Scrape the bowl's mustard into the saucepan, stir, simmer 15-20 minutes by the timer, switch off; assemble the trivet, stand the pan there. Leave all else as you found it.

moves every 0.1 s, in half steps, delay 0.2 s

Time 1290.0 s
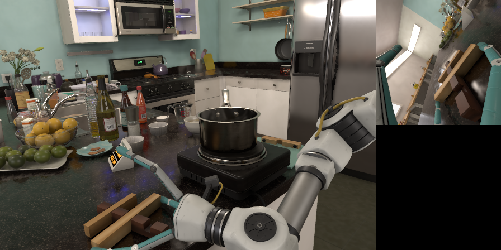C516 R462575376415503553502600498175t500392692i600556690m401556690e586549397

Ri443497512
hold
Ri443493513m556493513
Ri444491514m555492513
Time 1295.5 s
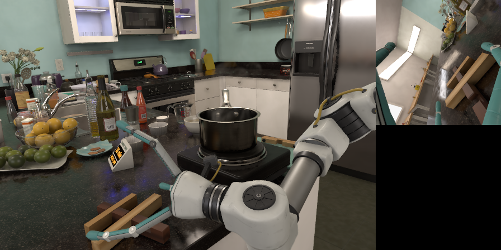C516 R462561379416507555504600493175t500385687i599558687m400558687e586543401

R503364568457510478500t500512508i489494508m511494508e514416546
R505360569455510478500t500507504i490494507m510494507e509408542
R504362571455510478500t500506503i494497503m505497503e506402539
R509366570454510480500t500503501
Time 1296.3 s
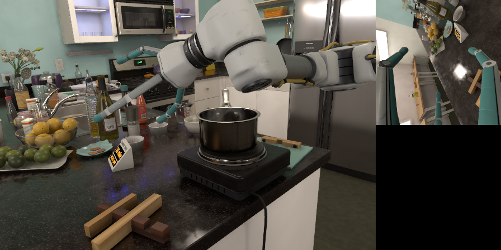C516 R465523402428549549520582447173t500407700i580546701m420546700e590515414

R592482588468520500500
R601490592470522501500
R605494594469522503500
R606496596470522501500
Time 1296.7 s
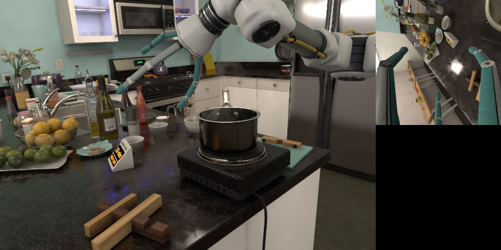C516 R479519417434559546515570430175t500404699i584548700m417548700e603513419

R608494597469522503500
R608494597470522501500
R608494597471522501500
R608494595471522501500
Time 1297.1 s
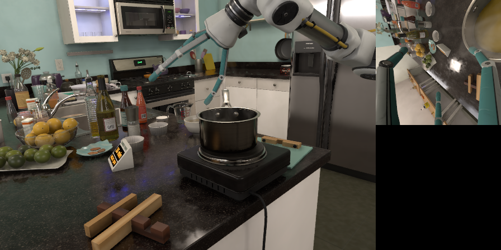C516 R497519433438566542505557418175t500404699i584548700m417548700e620513421

R609494589472524500500
R607494584473524498500
R610494581475524497500
R611494583476526495500
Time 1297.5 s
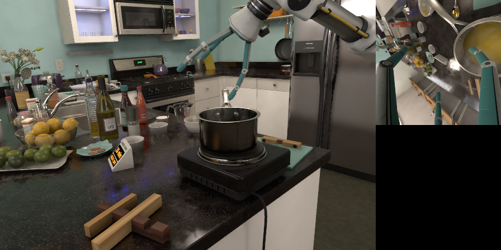C516 R515519448443573539494543410175t500404699i584548700m417548700e636511421

R616494583474526494500
R617494585474526494500
R617494585474526496500
R618494586474526494500
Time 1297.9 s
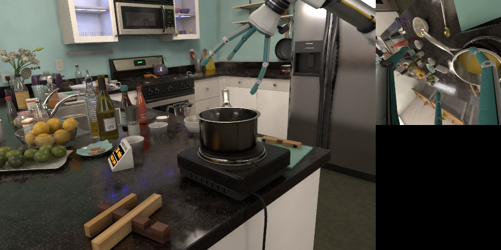C516 R534519462450579535482530406175t500404699i584548700m417548700e647508420

R616494583476526495500
R611496579476526495500
R604508574477526493500
R598526567475526488500
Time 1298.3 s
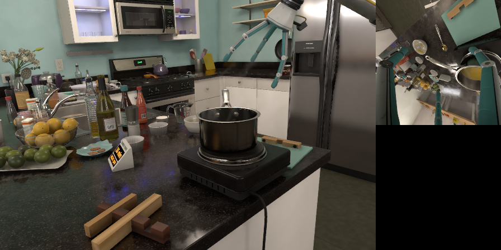C516 R553519476457585530469517407175t500404699i584548700m417548700e654505418

R589556557474526483500
R578586546474526479500
R569606536475526475500
R565618532475528471500
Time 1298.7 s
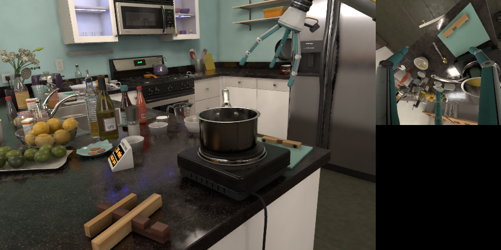C516 R569527486467592522457506410175t500404699i584548700m417548700e655504418

R563620532475528471500e472518506
R562622529475526471500e464516509
R560618528477524471500
R554616526478522474500
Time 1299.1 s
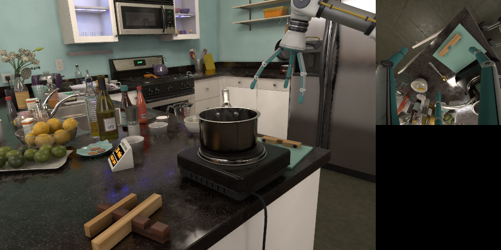C516 R581548491485598512444501417175t500404699i584548700m417548700e651507419

R538616519482520480500
R521614513487514484500
R505596504
R494572498498504495500
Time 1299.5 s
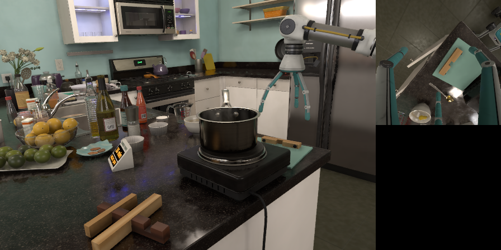C516 R589567495498600501435499424175t500404699i584548700m417548700e644512420

R493542495
hold
hold
hold
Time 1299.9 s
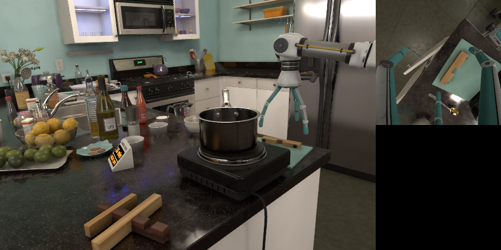C516 R588577495500600500434500425175t500404699i584548700m417548700e642515420

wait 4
R500494496
hold
hold
R497506492
R493516486
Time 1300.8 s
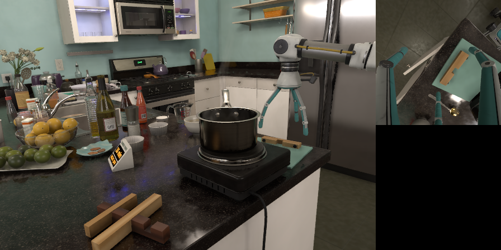C516 R588577495500600500434500425175t500404699i584548700m417548700e642515420

R490532483
R488542482
R491544486
R494540489
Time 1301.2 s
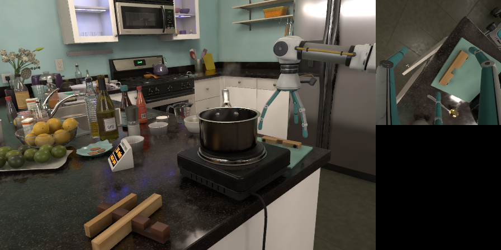C516 R587580493500600500434500425175t500404699i584548700m417548700e643518419

R497530492
R500520496
hold
hold
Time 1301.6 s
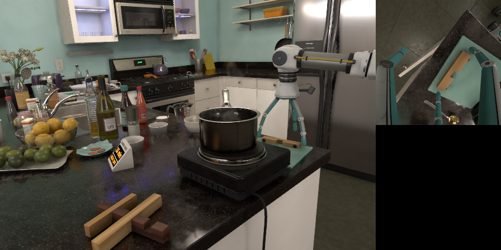C516 R586587492500600500434500425175t500404699i584548700m417548700e643520419

hold
R500498496t500503500i497499500m502499500
Rt500509500i493496500m507496500
Rt500512500i490494500m510494500
Rt500511500i491495500m510494500
